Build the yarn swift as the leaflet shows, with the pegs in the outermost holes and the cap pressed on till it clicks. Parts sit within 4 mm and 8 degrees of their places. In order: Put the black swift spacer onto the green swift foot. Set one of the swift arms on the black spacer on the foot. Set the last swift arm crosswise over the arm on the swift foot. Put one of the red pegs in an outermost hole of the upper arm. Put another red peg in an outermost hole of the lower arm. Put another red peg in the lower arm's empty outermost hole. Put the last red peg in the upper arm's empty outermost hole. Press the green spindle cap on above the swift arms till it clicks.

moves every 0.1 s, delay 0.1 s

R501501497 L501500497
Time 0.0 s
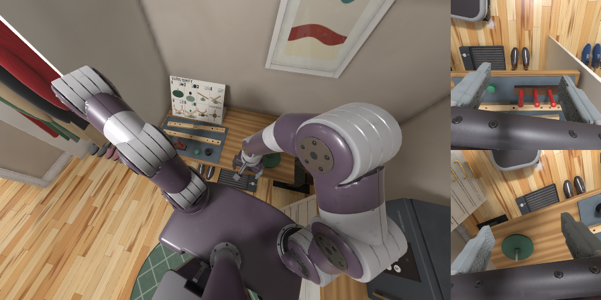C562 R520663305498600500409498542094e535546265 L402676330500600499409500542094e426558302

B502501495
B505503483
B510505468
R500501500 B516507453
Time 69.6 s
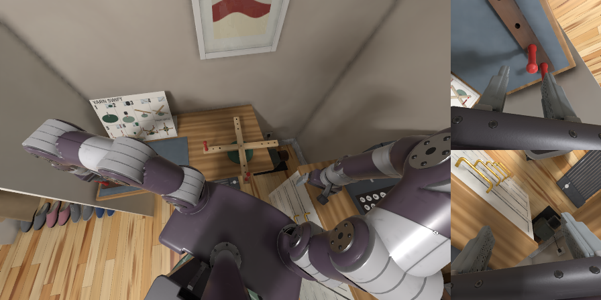C562 R588664287499600500409499542094e569544255 L348683309485598511445501416047e401578285

L497511498
hold
L500502498
hold
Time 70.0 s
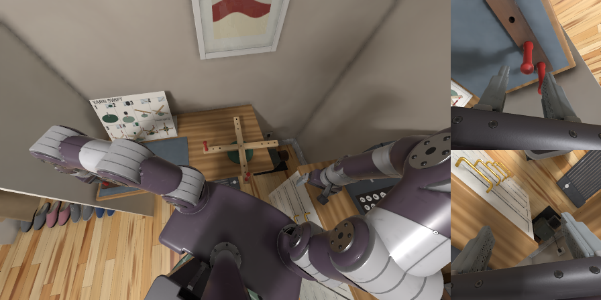C562 R588664287499600500409499542094e569544255 L344689308482598511447500415047e399582285

hold
hold
L500506498500500500496
L499511498500500500490
L497518499
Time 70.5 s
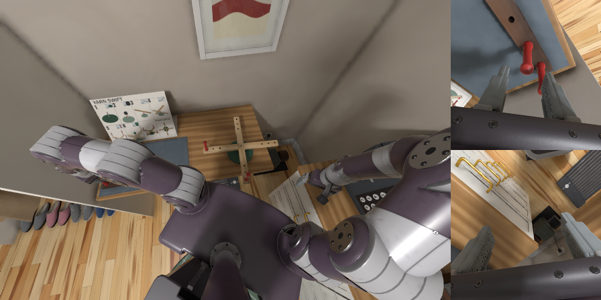C562 R588664287499600500409499542094e569544255 L344689308482598511447500415047e398583285

L496521499
L497523500
L496521500
L497517500
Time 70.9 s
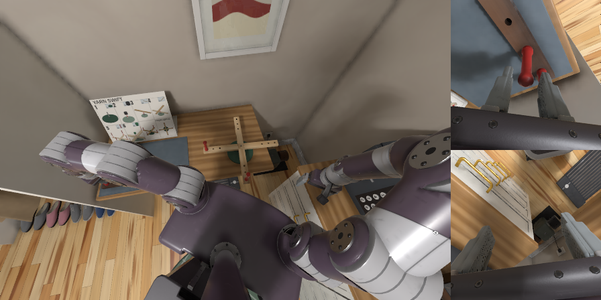C562 R588664287499600500409499542094e569544255 L343698309483598511447500415037e396590286

L498512499
L499506498
hold
hold
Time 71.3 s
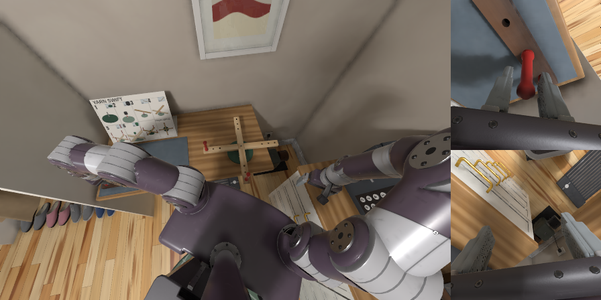C562 R588664287499600500409499542094e569544255 L342703309482598511447500415037e395595287

L500501498500500500463
hold
hold
hold
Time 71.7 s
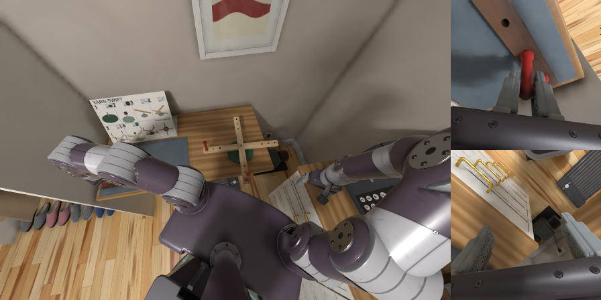C562 R588664287499600500409499542094e569544255 L342703309482598511447500415021e395595287

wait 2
L500493498
L501485498
L504477500
L511473502500502499500
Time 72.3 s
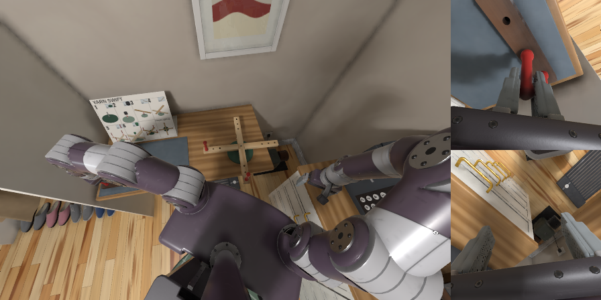C562 R588664287499600500409499542094e569544255 L342700309482598511447500415021e396592286

L524471506500504498500
L537471511499505498500
L546475514498506497500
L551480514498507495500
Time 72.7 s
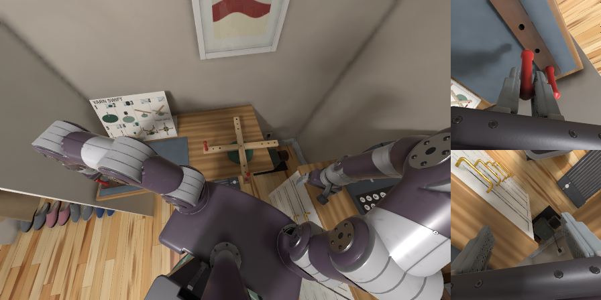C562 R588664287499600500409499542094e569544255 L351688313483598511444499417021e402579288

L553484514497507494500
L555486515496508494500
L556488515496508494500
L557490514496508493500
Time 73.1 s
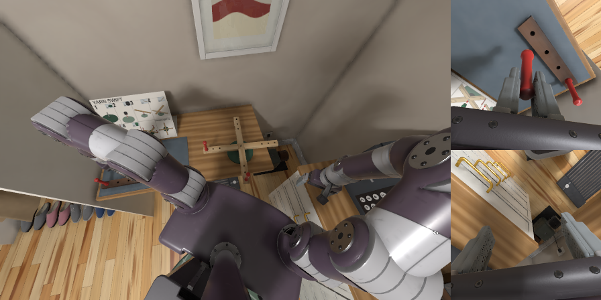C562 R588664287499600500409499542094e569543255 L370680319488599508437499423021e414566293

L556491513495508493500
L556491513495508493500
L557492513495509493500
L557493512495509493500
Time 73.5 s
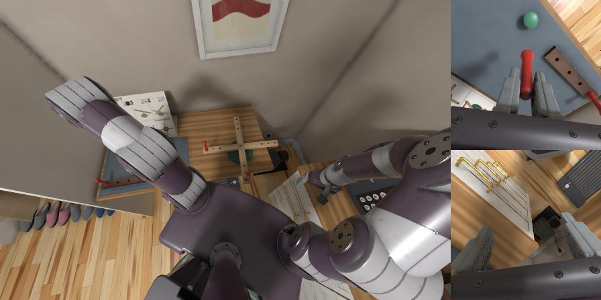C562 R588664287499600500409499542094e569543255 L394676325497600502428499431021e425558298

L557494512495509494500
L557494512495508495500
L557495512495508495500
L557496512496509495500
